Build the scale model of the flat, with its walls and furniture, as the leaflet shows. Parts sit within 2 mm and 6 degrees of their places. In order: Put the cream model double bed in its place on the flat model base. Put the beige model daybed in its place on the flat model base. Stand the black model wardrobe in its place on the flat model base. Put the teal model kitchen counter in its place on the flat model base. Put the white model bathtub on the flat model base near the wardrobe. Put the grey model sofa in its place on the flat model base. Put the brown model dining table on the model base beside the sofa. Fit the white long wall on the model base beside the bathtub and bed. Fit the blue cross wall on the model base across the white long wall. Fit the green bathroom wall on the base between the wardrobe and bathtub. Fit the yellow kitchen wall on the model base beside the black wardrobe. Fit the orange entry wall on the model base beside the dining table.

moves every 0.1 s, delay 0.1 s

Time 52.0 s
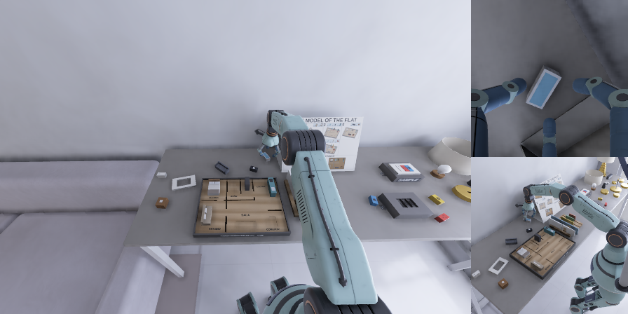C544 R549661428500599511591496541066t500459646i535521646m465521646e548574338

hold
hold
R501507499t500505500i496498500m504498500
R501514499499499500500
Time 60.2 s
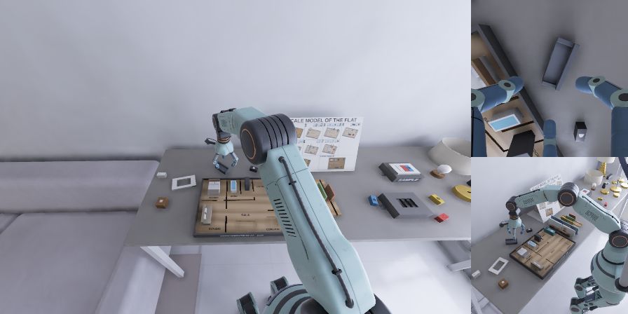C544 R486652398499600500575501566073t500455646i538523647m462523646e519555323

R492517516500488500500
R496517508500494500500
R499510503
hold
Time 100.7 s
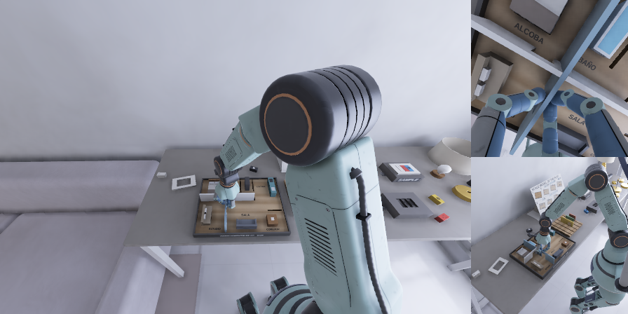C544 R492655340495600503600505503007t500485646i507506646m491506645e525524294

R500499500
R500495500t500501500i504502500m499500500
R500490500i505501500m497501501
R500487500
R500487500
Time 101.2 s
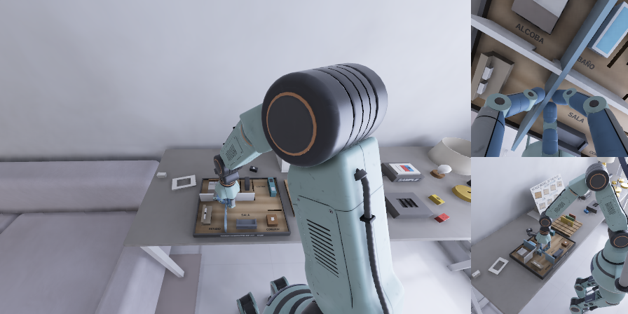C544 R492653340495600503600505503010t500485646i510507646m490507645e526523293

R500492500i502500501m498501501
Rt500499500
hold
hold
hold
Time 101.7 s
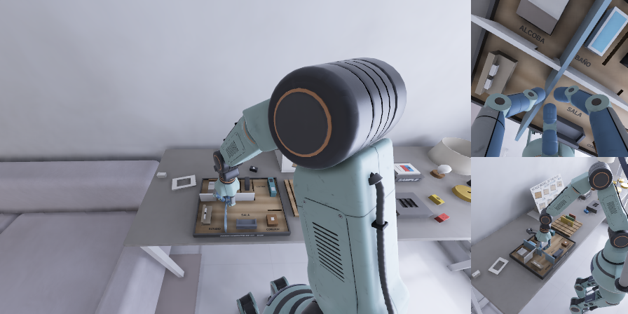C544 R492649340495600503600505503014t500485646i513507647m487508646e527521291

hold
R508497501t500495500i505503500m495502500
R518494502
R530493504
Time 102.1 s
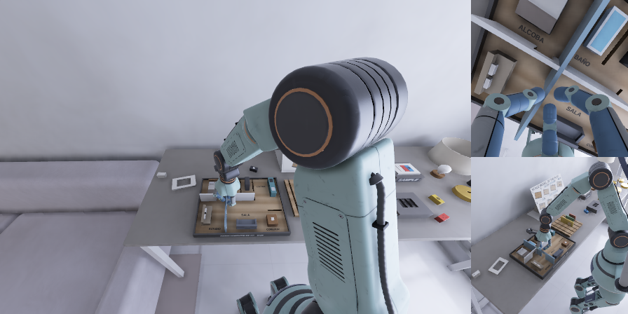C544 R493649340495600503600505503017t500483646i514508647m486508646e528521290

R539495506500500499500
R545497507
R549498508
R551499507499500499500
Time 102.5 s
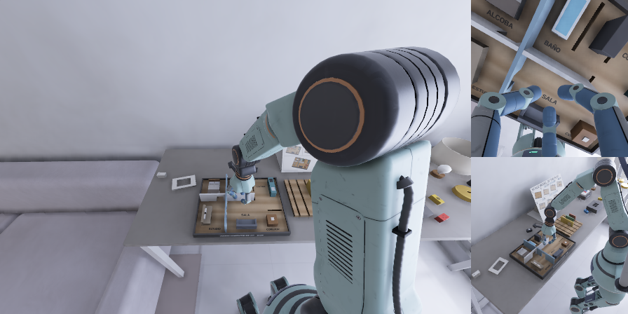C544 R509647343495600503600505503025t500480646i518510647m483510646e534518288

R550500507499500498500
R550500507
R551500507500500498500
R550500507
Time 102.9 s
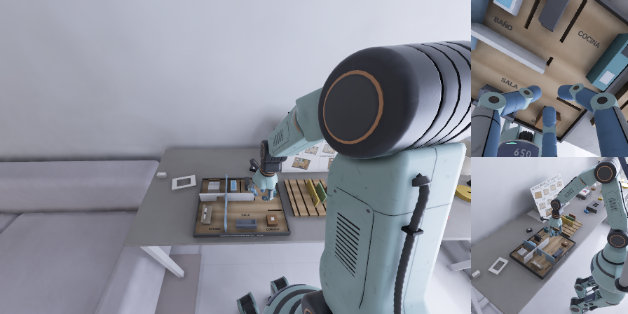C544 R531646346496600501600504503025t500480646i518510647m483510646e542517289

R550500508
R550500508500500498500
R551500507
R551501507499500498500
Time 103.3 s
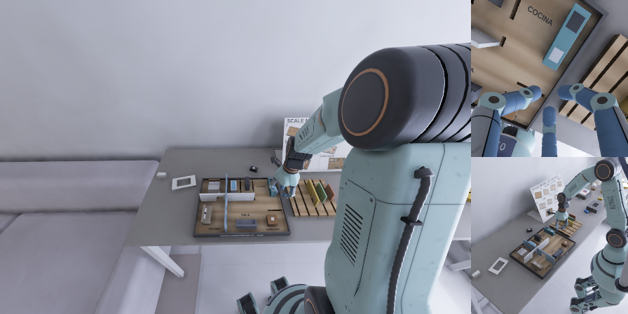C544 R553646350497600501600503503025t500480646i518510647m483510646e548518291

R550501508
R551500508
R551500507500500498500
R550501507
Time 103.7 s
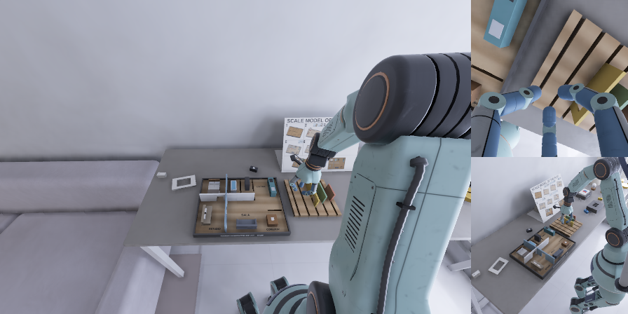C544 R576646353497600501600503503025t500480646i518510647m483510646e556521296

R549502508
R545502507
R538504505500500498500
R525507503
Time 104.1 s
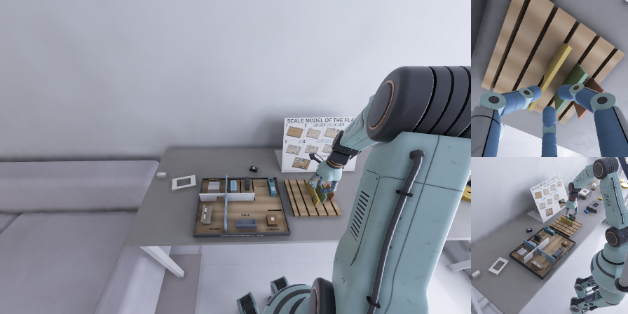C544 R597647356498600500600502502025t500480646i518510647m483510646e566525301

R512509502
R505506501
hold
hold
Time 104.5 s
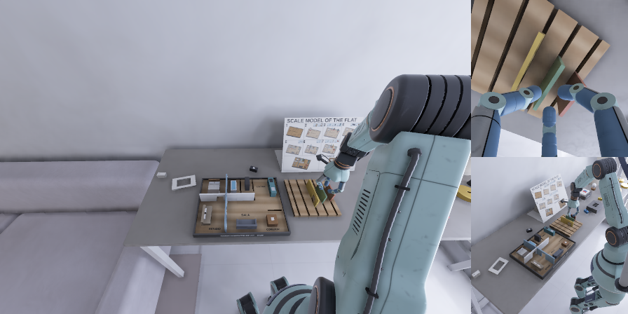C544 R604650357500600500600500503025t500480646i518510647m483510646e570528303

hold
hold
hold
R500506502499500500500
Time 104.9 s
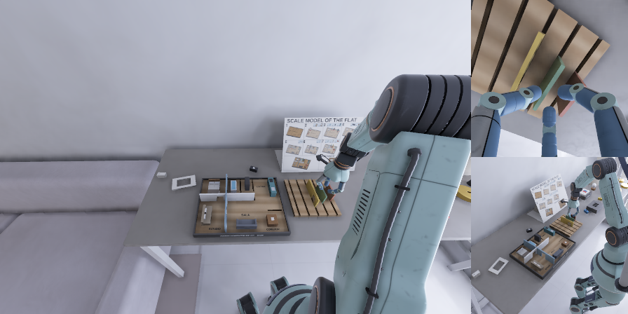C544 R604650357500600500600500503025t500480646i518510647m483510646e570528303

R499512503
R499514502
R499511500
R499506499
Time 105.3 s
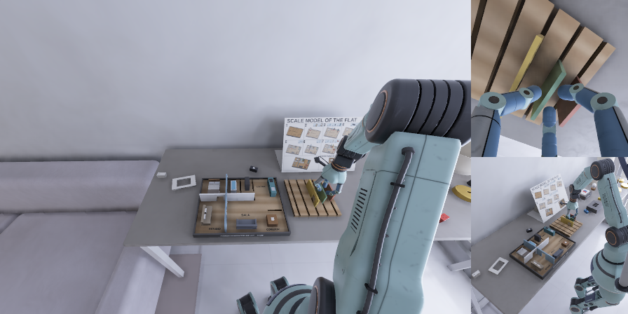C544 R604655358500600499600500503025t500480646i518510647m483510646e571530306

hold
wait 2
Rt500504500i495498500m504498500
hold
Rt500504500i495497500
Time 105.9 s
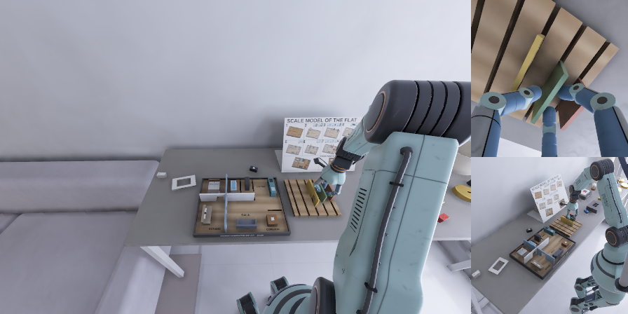C544 R604656358500600499600500502023t500481646i517510647m483510646e571531307

Rt500504500i495497500m504498500
Rt500504500i495497500m504498500
Rt500504500i495497499m504498500
Ri495497499m504498500
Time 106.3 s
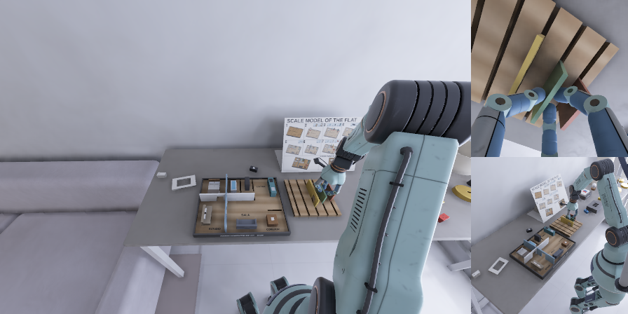C544 R604656358500600500600500503012t500486646i511507647m488507646e571531307

Rt500499500i500499500m504497500
Rm504497500
Rm505496500
Rt500502499i498499499m502498499
